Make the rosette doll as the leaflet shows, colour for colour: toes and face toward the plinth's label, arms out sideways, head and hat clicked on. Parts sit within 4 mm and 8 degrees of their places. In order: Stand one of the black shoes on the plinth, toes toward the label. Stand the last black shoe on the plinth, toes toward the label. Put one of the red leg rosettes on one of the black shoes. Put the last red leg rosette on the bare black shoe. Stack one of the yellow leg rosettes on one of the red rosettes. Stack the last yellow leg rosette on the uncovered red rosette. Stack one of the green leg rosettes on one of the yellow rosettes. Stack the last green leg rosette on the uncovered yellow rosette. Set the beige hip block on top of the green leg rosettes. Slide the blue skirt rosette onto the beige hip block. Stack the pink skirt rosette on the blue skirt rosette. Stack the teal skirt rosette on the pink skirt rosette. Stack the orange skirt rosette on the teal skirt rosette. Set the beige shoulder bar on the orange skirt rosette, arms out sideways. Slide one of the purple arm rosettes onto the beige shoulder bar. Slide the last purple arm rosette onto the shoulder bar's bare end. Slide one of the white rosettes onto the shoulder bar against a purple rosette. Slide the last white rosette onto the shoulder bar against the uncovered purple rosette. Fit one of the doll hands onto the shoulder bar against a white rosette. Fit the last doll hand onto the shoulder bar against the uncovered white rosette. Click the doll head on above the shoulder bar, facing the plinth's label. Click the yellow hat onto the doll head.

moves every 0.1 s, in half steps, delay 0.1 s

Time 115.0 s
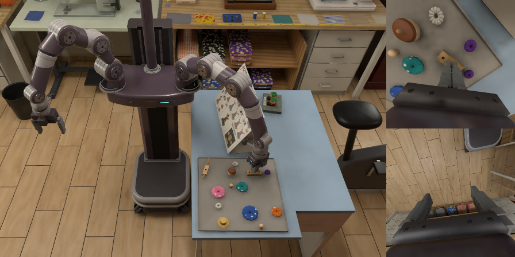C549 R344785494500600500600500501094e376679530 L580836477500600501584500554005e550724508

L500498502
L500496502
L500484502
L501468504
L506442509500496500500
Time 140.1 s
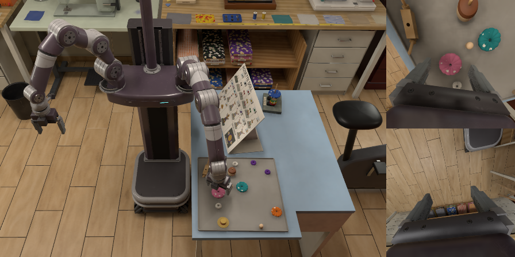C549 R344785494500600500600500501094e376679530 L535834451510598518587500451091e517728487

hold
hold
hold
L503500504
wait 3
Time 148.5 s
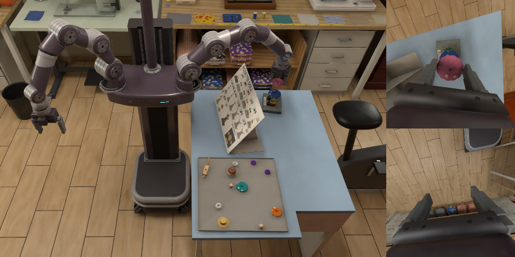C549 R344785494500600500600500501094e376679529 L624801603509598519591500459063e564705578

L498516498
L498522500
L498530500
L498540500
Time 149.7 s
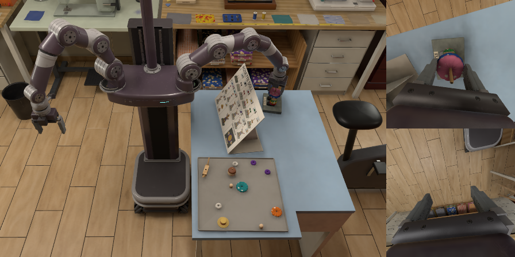C549 R344785494500600500600500501094e376679529 L624819603509598519591500459063e568717579

L498500500502500500514
L498500500500500500511
hold
hold
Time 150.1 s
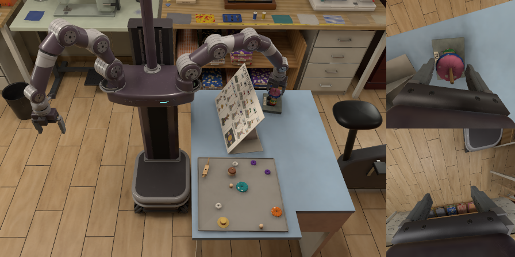C549 R344785494500600500600500501094e376679529 L624819603509598519591500459074e568717579

L500494498
L500484498
L497470496
L495450485500502500500
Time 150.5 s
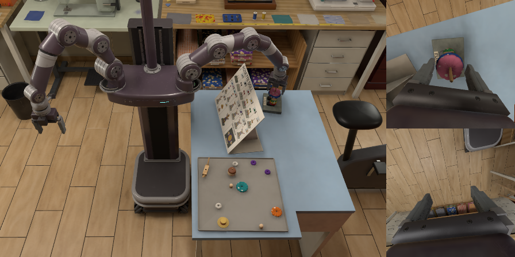C549 R344785494500600500600500501094e376679529 L624816603509598519591500459074e568715579

L490438463
L484458430500504500500
L477486400498506502500
L474508385498508502500
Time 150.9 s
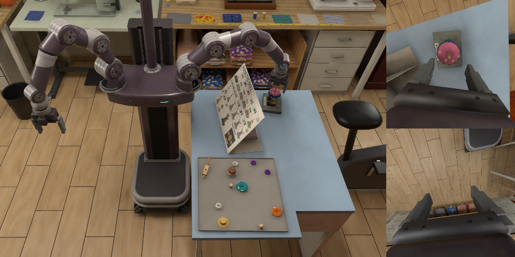C549 R344785494500600500600500501094e376679529 L621808590509598519590500456074e565706571

L476516384498508502503
L476520384498508502500
L481518386496508503500
L484516383496508503500
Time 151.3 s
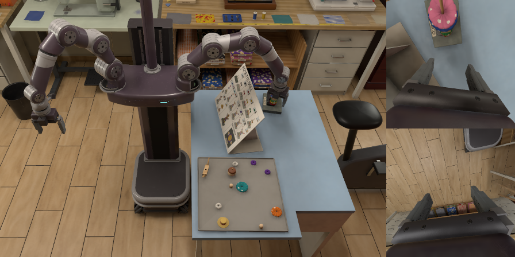C549 R344785494500600500600500501094e376679529 L617812566509598518587501451077e564705558

L486514380498506502500
L488512382498506502500
L492508383498508502500
L496506382498508500500
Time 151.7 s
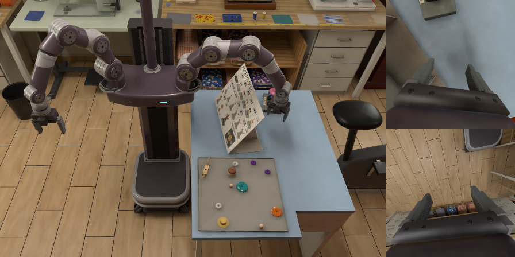C549 R344785494500600500600500501094e376679529 L615814542509598517585502447077e564708544

L500504382498508500500
L501502384498506502500
L498502382498506502503
L488504384498508500500
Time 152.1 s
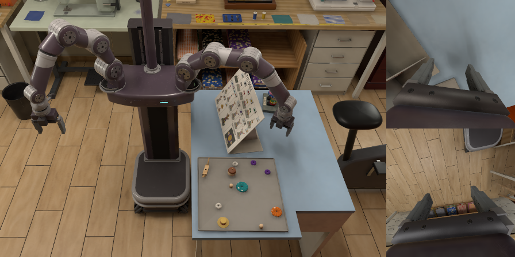C549 R344785494500600500600500501094e376679529 L615815518508598517582503443080e563714531

L475508387498508500500
L460514394498508500500
L446518399498508500500
L434522405498508498500
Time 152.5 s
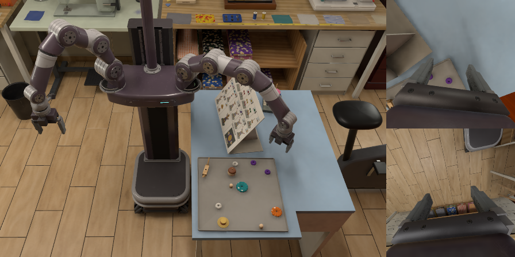C549 R344785494500600500600500501094e376679529 L608818495509598517579503438080e558720518

L426524417498506498500
L416526428498506498500
L409528435498506498500
L406530438498506498500
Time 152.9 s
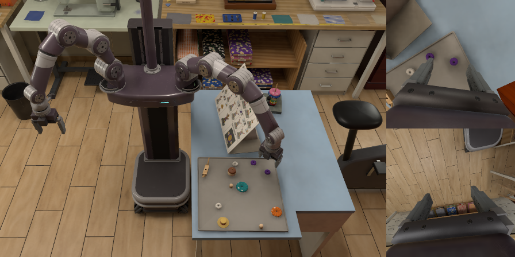C549 R344785494500600500600500501094e376679530 L591824479511598515576502435080e549721507

L406532442500506498500
L408532439500506498500
L415530442498506498500
L428526447498506500500
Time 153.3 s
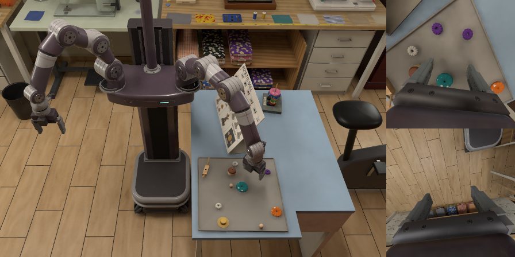C549 R344785494500600500600500501094e376679530 L573831466514598515573500432080e539725498

L444522456
L467514468
L483510477
L494504489
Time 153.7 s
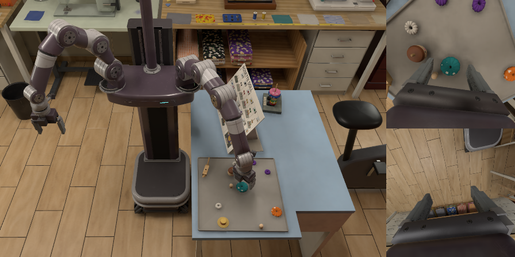C549 R344785494500600500600500501094e376679530 L565835458514598515572501431080e534730494

L497500496
hold
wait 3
L501498504
L503498504
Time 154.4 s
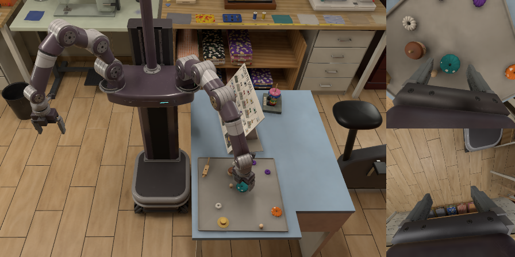C549 R344785494500600500600500501094e376679530 L564835458513598514572500430080e534730494

hold
hold
hold
L498508502500500498494
L499518504500500498490
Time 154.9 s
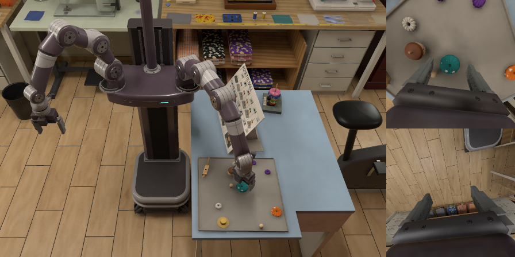C549 R344785494500600500600500501094e376679530 L565835458514598514572500430076e534730494

L501526504
L502528502
L500522500
L500512500
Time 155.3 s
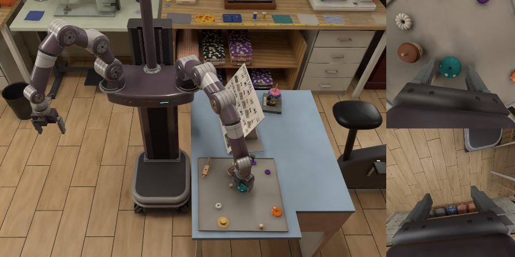C549 R344785494500600500600500501094e376679530 L565841458514598515572500431070e534735493

L500504502
hold
L498498502
hold
L500498502500498500479
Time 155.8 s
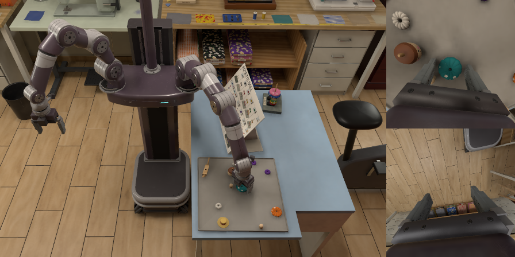C549 R344785494500600500600500501094e376679530 L565842458514598514572500431070e534736493

L500498502
hold
hold
L498492502
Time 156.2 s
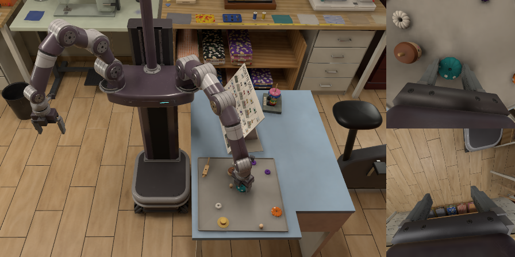C549 R344785494500600500600500501094e376679530 L565842458514598515573500431055e534736493

L500480502500500500492
L502458508
L506434519
L509414533
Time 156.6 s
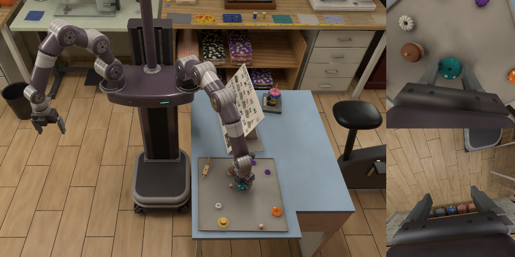C549 R344785493500600500600500501094e376679530 L565834459514598514572499431055e534728495

L512406547500500502500
Re500502498 L516400558e507398542
L519402561500498502500
L521404563500498500500
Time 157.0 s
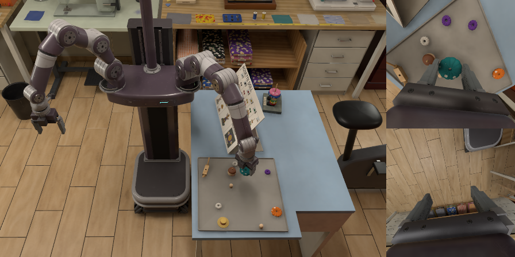C549 R344785494500600500600500501094e376679530 L568815470514598513573499431055e535708503

L520404565
L518404566500500500500
L519406563
L520406565500498502500
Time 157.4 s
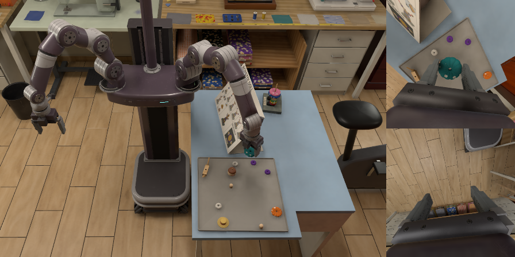C549 R344785494500600500600500501094e376679530 L572795483514598511572497431055e533691516

L522408567
L525412572500498500500
L528416578
L529424584
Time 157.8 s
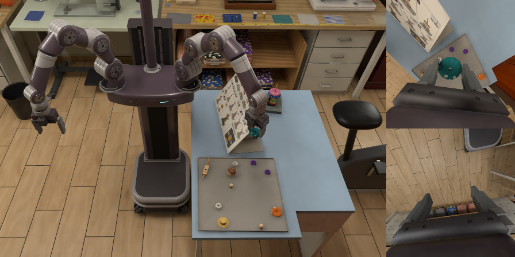C549 R344785494500600500600500501094e376679529 L577777497514598510573497432055e530679530

L535432589502498502500
L538444594
L543456599502496500500
L546472603
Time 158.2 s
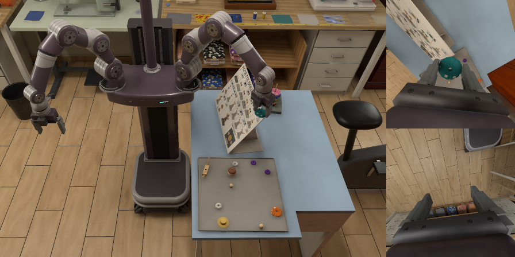C549 R344785494500600500600500501094e376679529 L584766515513599510574497433055e527673542

L550484604502498500500
L550498606502498502500
L550510604
L550520604504498499500
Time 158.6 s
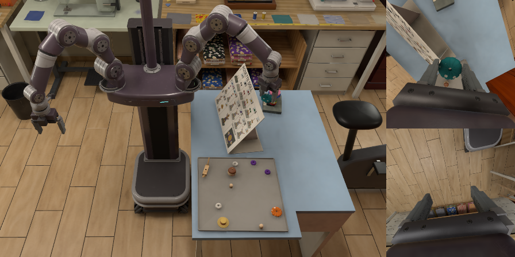C549 R344785494500600500600500501094e376679529 L594765536512599511575498434055e531673550

L548528603
L546534603
L543542599502498500500
L541548598
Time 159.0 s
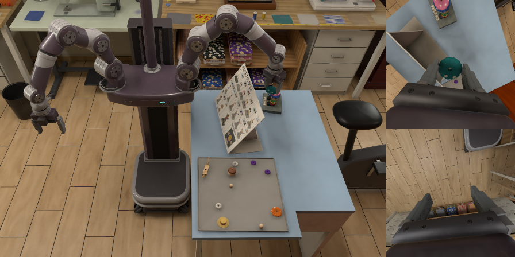C549 R344785494500600500600500501094e376679529 L604772557512599512575499434055e540677556

L538554594504498497500
L537560592504498497500
L537562590504498497500
L537560588504498497500
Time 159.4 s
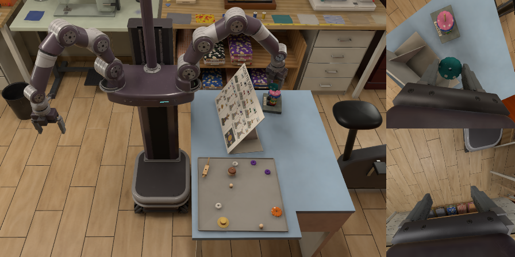C549 R344785494500600500600500501094e376679529 L612786578512598513576500435055e550685565

L536558586
L531552579
L526544568
L519530551
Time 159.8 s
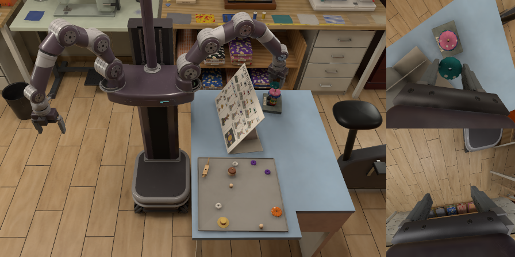C549 R344785494500600500600500501094e376679529 L618795591512598514577500436055e558695573

L513518534
L506508519
L502502508502498500500
hold
